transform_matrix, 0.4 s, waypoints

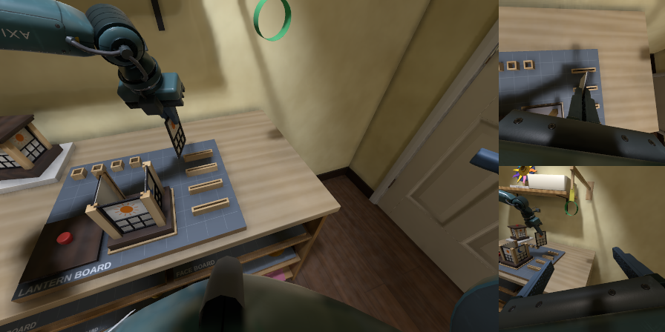R 279 -347 346, 87 49 -7, 48 -81 33, 110. L 553 142 229, 43 -6 -90, -6 -100 4, 3. Base. Camera 111 -8 477, 72 -7 -69, -10 -100 0
right matrix: -0.101 0.480 0.872 0.279 0.317 -0.815 0.485 -0.347 0.943 0.325 -0.070 0.346; gripper: 0.110
left matrix: 0.900 -0.062 0.432 0.553 -0.039 -0.997 -0.061 0.142 0.434 0.038 -0.900 0.229; gripper: 0.003
base: 0.000 0.000 0.000

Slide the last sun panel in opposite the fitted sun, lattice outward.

right matrix: -0.101 0.479 0.872 0.278 0.317 -0.815 0.485 -0.347 0.943 0.325 -0.070 0.346
left matrix: 0.827 0.382 0.413 0.531 0.357 -0.924 0.140 0.171 0.435 0.032 -0.900 0.244; gripper: 0.000
